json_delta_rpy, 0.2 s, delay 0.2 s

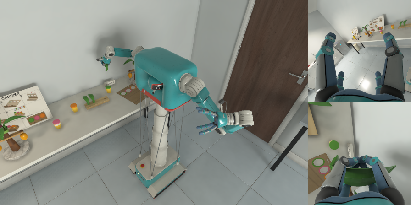R 130 -680 326, 9 -59 -80, -75 -57 34, 0, tips 0 -6 122, 7 0 122, 0 7 122, -7 0 122. L 189 468 521, 72 -69 -14, -66 -73 21, 126, tips 0 73 123, 73 0 123, 0 -73 123, -73 0 123. Base. Camera 786 813 1163, -50 -58 -64, -77 64 2

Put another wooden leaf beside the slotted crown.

{"right": {"position": {"x": -51.1, "y": -13.4, "z": 3.5}, "rotation": {"roll": 2.1, "pitch": 0.6, "yaw": 0.1}, "index": {"index_x": 0.0, "index_y": -1.0, "index_z": 0.1}, "middle": {"middle_x": 0.0, "middle_y": 0.9, "middle_z": 0.8}, "ring": {"ring_x": 0.0, "ring_y": -1.0, "ring_z": 0.0}}}
